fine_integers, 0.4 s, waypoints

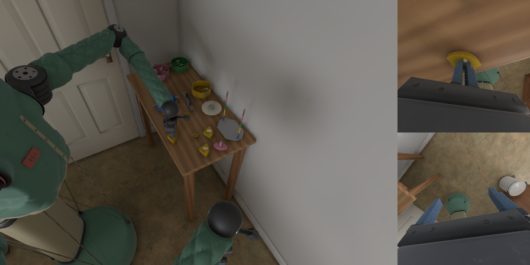R 760 -308 326, 0 0 -100, 0 -100 0, 110. L 597 361 40, 0 0 -100, -15 -99 0, 7. Base. Camera 672 -508 1129, 5 63 -78, 100 -6 2
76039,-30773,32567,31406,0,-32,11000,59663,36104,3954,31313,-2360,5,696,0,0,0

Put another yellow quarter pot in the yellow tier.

76022,-30781,32582,31409,0,-28,11000,60819,38543,8863,31127,-4073,13,25,0,-2,-2
